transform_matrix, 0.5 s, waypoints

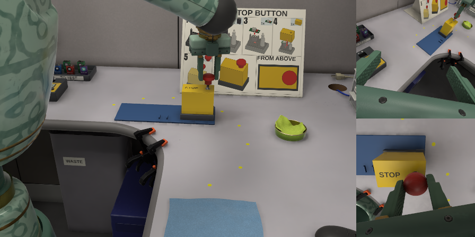R 456 -487 142, 0 0 -100, 19 -98 0, 36. L 393 88 285, 44 -75 -49, -85 -52 4, 110. Base. Camera -666 -450 625, 87 4 -49, 5 -100 0
right matrix: 0.981 0.193 -0.005 0.456 0.193 -0.981 0.000 -0.487 -0.005 0.000 -1.000 0.142; gripper: 0.036
left matrix: 0.284 -0.852 0.440 0.393 -0.400 -0.522 -0.753 0.088 0.872 0.038 -0.489 0.285; gripper: 0.110
base: 0.000 0.000 0.000

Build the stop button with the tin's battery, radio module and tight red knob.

right matrix: 0.983 0.182 -0.006 0.457 0.182 -0.983 0.000 -0.487 -0.006 -0.001 -1.000 0.128; gripper: 0.026
left matrix: 0.284 -0.852 0.440 0.393 -0.400 -0.522 -0.754 0.088 0.872 0.038 -0.489 0.285
base: 0.000 -0.001 0.000
